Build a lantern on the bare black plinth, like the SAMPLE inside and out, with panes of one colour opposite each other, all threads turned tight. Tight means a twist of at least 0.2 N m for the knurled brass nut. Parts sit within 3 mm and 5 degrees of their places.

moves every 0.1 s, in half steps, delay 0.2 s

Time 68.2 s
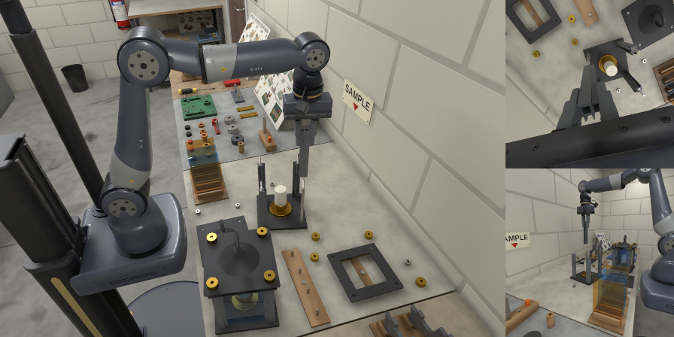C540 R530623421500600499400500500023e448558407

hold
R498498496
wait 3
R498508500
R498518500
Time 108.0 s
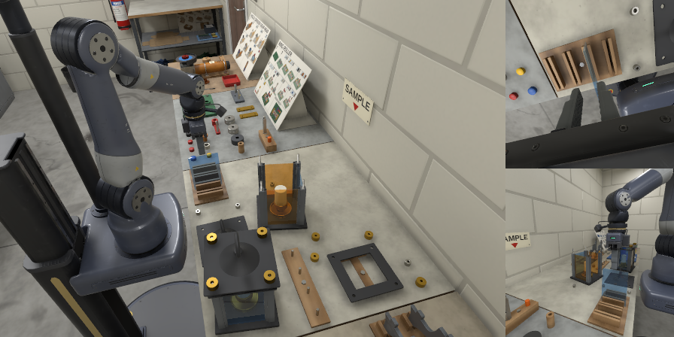C540 R453660469500600500524500403024e419552410

R505534488
R505538490
R502538494
R500534498500500498500
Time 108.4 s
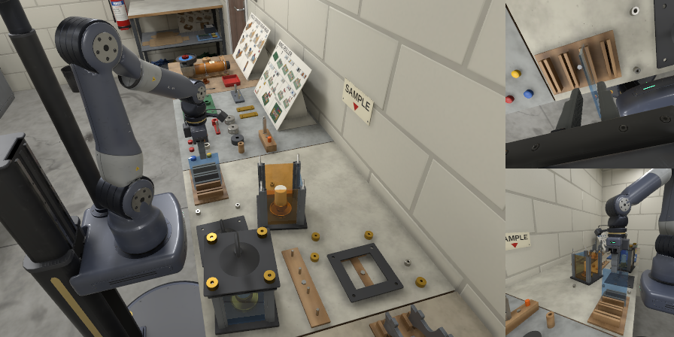C540 R453665467500600500524500403024e420552412

R500530498
R500516498
R500506498
hold
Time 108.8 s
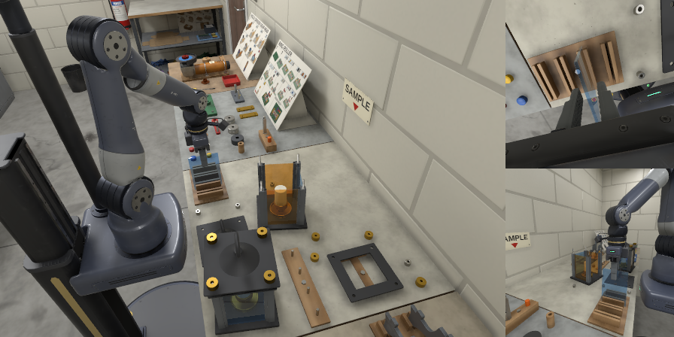C540 R454672467500600499524499403024e423553417

hold
R500498498500500500476
hold
hold
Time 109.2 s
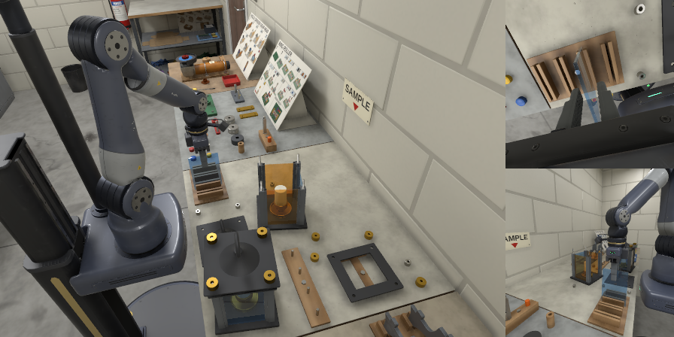C540 R454673467500600500524499403024e424553418

hold
hold
hold
R500494494
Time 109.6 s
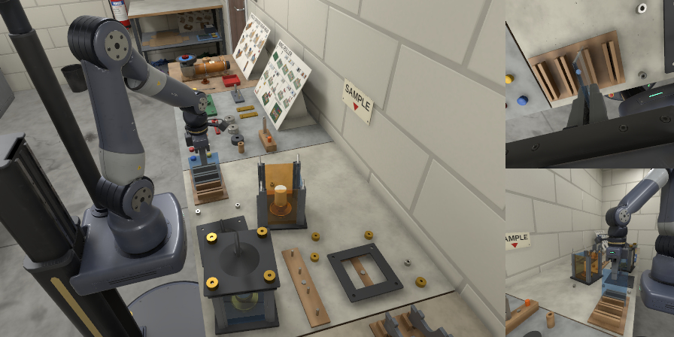C540 R453672468500600500524500403004e424553417

R500476494
R500454494498502500500
R500432496498514500500
R504418494498530500500
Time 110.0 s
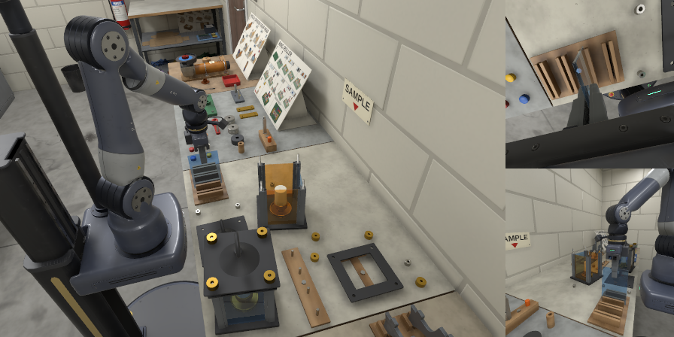C540 R453669468500600500524500403004e423553416

R523410484500552500500
R546406467500572500500
R572422451500582500500
R588440440500584500500
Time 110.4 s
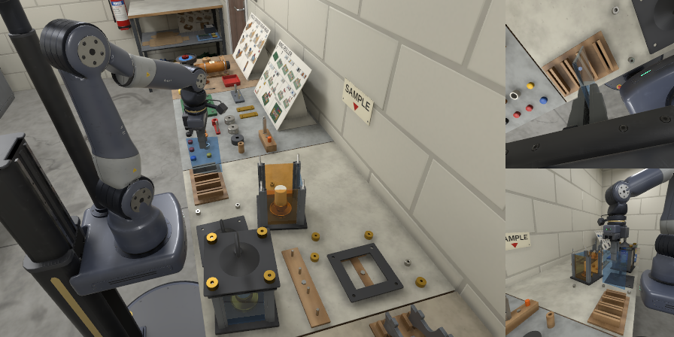C540 R457651465500600500494500400004e417552406

R597450434500584500500
R599452433498584498500
R597454432498584498500
R597454432498584500500
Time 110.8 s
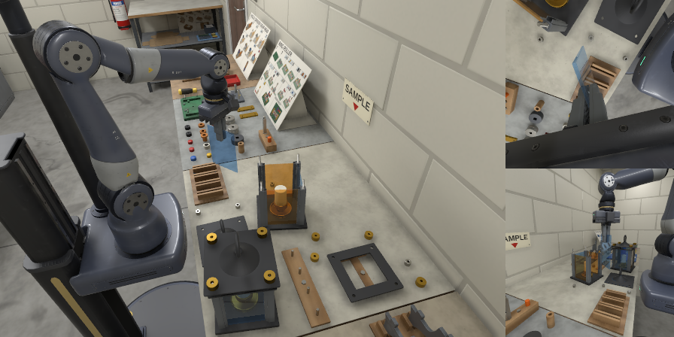C540 R475638452500600500437500423004e414552402

R595456436498582500500
R586466442498576498500
R557494460500558498500
R527520482500538498500
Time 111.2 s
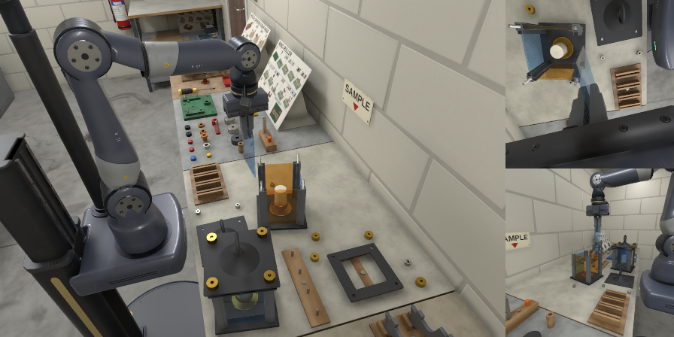C540 R495628438499600499403499475004e420552405

R508520495500520498500
R502506498500506500500
hold
hold
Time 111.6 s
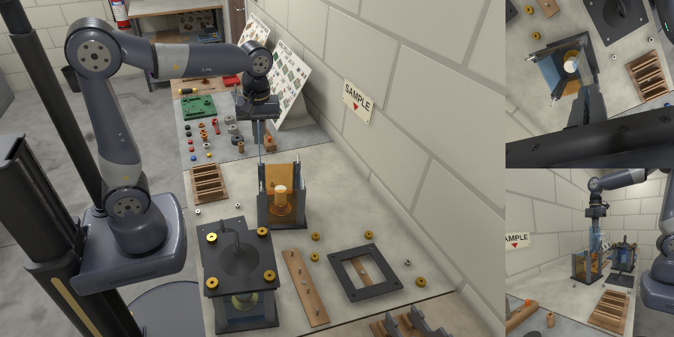C540 R501630435500600500400500500004e425552406

R498512500
R498522500
R498522500
R500514500
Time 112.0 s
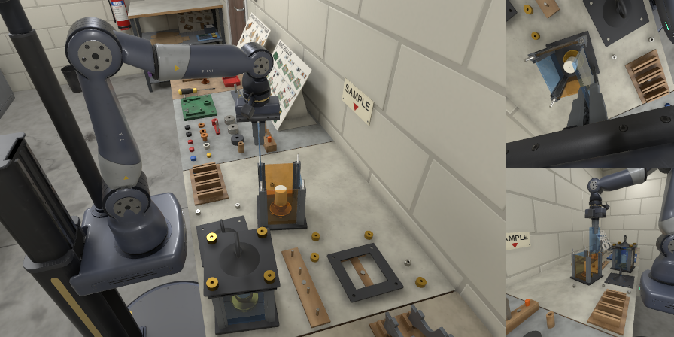C540 R501631435500600500400500499004e425552406

R500508498
hold
hold
hold
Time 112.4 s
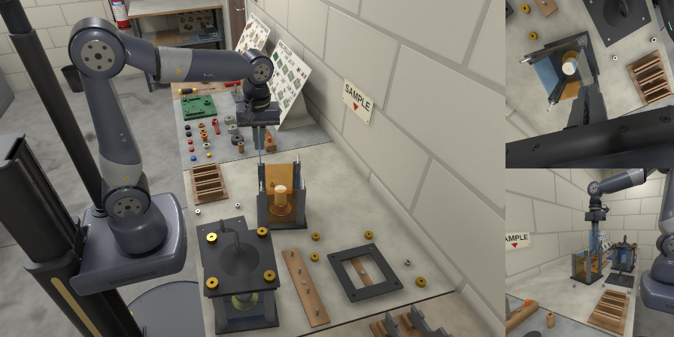C540 R501635435500600500400500499004e426552406

R498520500
R498544500
R500562498
R500572498
R498576498
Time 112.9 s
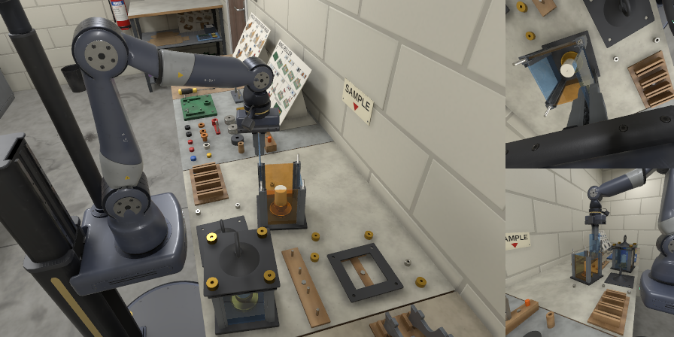C540 R501642435500600500400500499004e428553407

R498576498
R500576498
R500572500
R498554500
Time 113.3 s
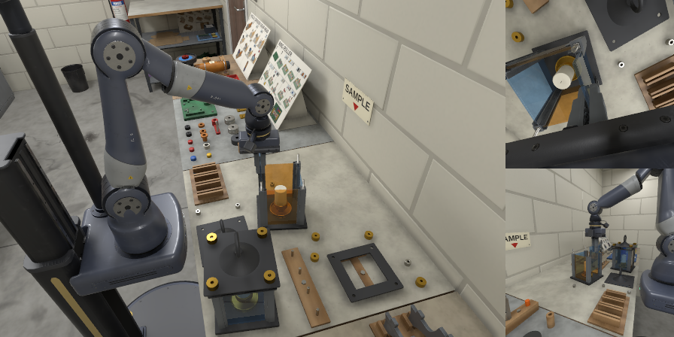C540 R501659435500600500400500499004e435554410

R498534498
R498522498
R500516498
hold
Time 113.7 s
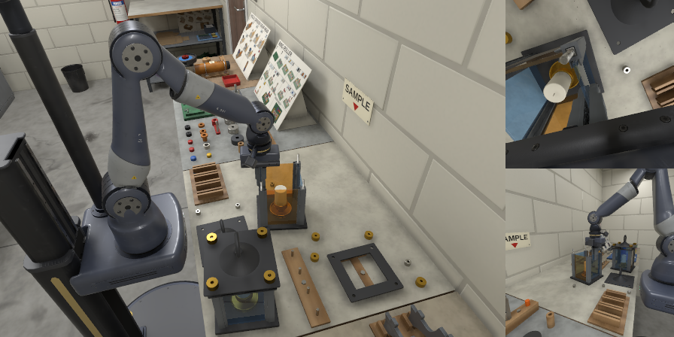C540 R501670435500600500400500499004e442556412

hold
R498502500500500500540
hold
hold
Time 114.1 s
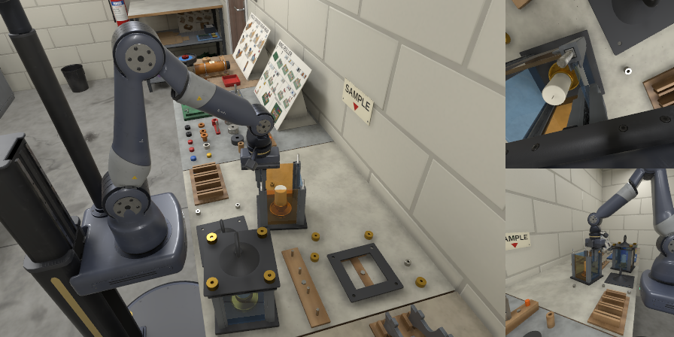C540 R501671435500600499400500499004e443557413

hold
hold
hold
R500496498
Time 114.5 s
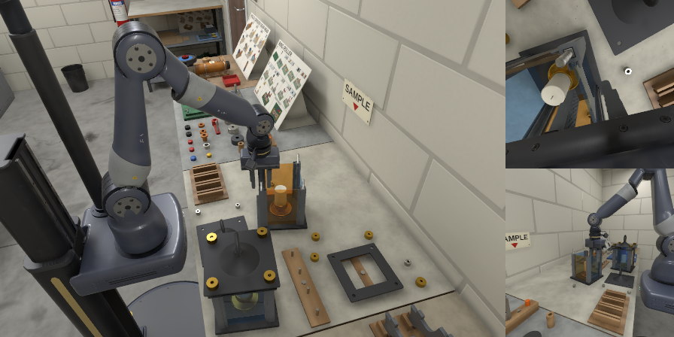C540 R501672435500600499400500499040e443557413

R500476498
R498452498
R498432498
R500418498500498500500
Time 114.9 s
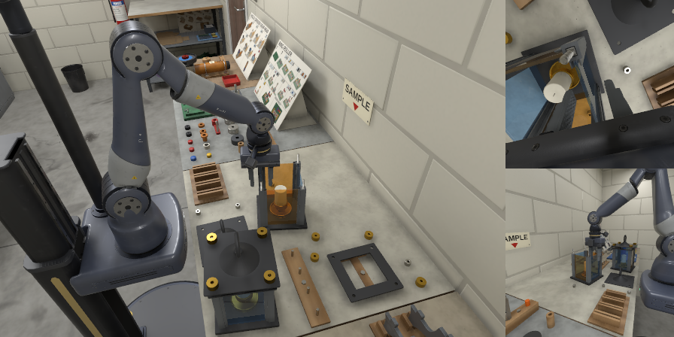C540 R501668435500600499400500499044e442557412

R508400495500496500500
R521396485500494500500
R555434460500494500500
R586486438500494500500
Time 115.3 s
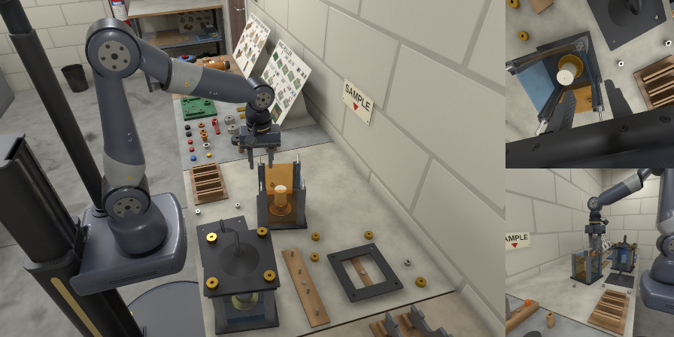C540 R502649434500600500400500497044e433554409

R603522427500494502500
R603534427500494500500
R603540425498494500500
R603540427498494500500
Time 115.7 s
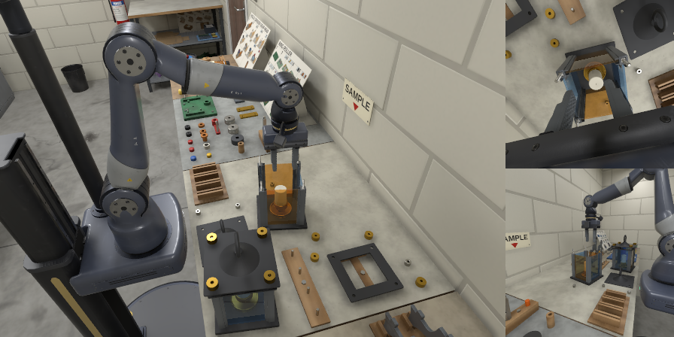C540 R521646421500600500400500493044e442556408

R603542427500492498500
R603542425500492498500
R603540425500494498500
R603540427498494498500
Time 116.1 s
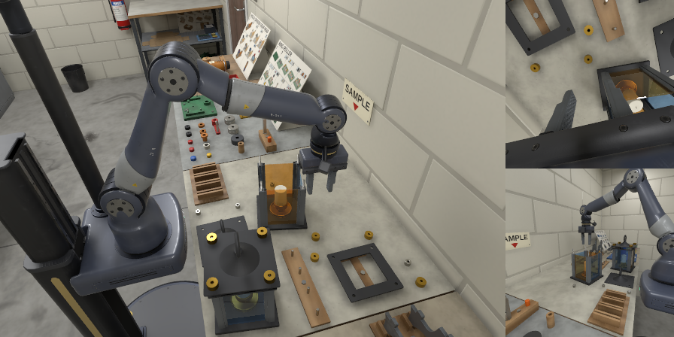C540 R543654406499600500401499487044e462565404

R601542429498494498500
R599546429500494498500
R593558432500494500500
R582576439500492500500
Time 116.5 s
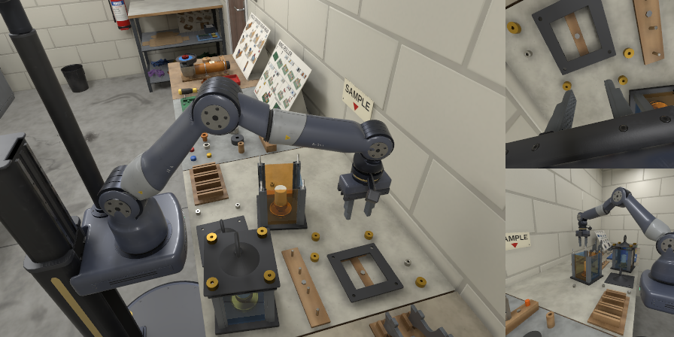C540 R565663390499600500401499483044e482582398

R559598458500494498500
R536606474498494498500
R517590487498496498500
R506566496
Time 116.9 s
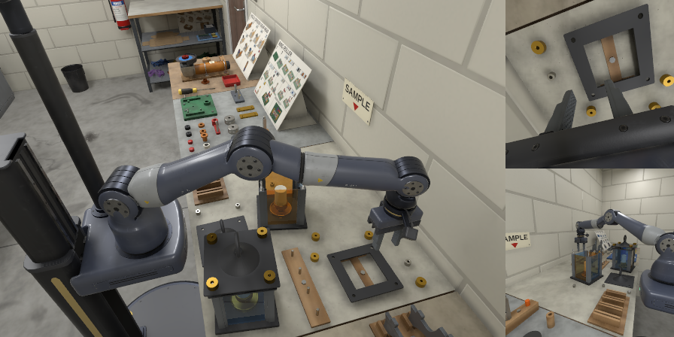C540 R581680379499600500402499478044e498608391

R500530500
R498510500
R498500500
hold
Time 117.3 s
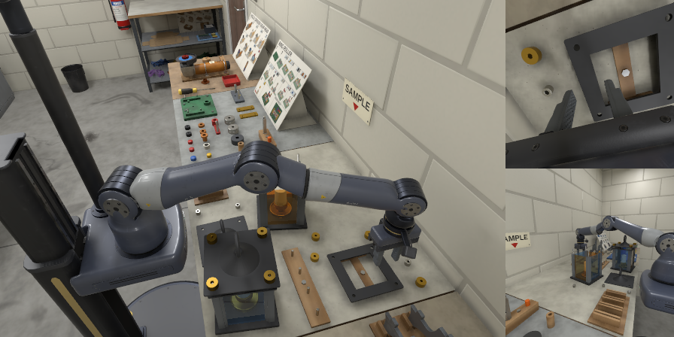C540 R583691378500600499403499477044e501617390

hold
hold
hold
R496498502
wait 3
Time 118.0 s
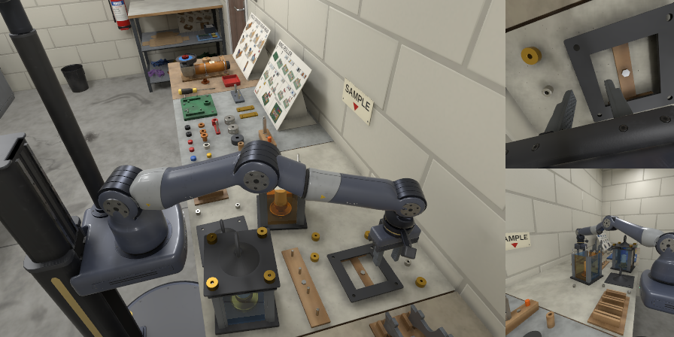C540 R583692378500600499403500477044e501616390

R498516500500498500500
R498532500
R498536500
R498530500
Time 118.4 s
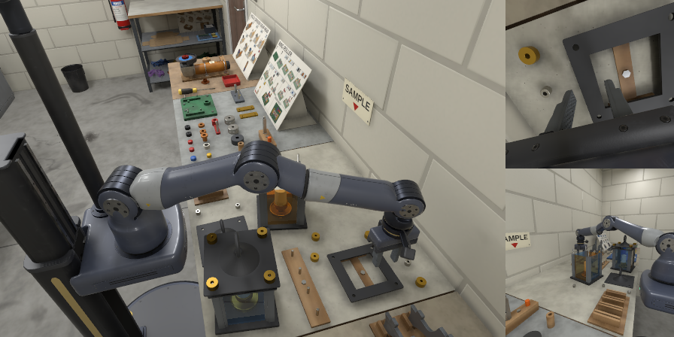C540 R583694379500600499403499476044e501617390

R498518500
hold
hold
hold
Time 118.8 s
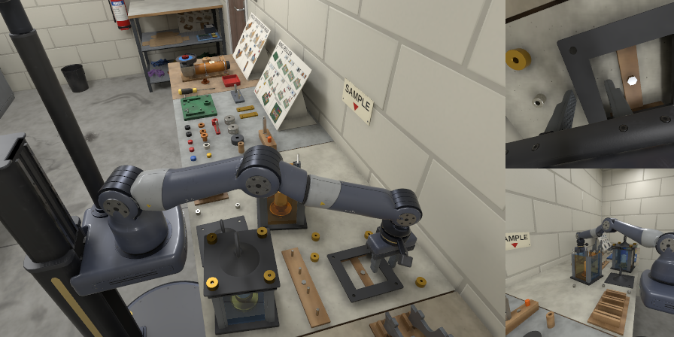C540 R583700378500600499403499476044e502620390

R498498500500500500460
R498498500500500500460
R498498500500500500461
hold
hold
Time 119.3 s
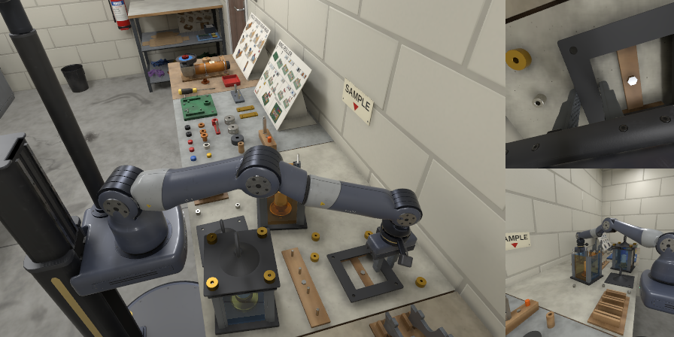C540 R583700378500600499403499476028e502620390

hold
R498486500
R498462500500496500500
R498428500500490500500
R498396500500482502500
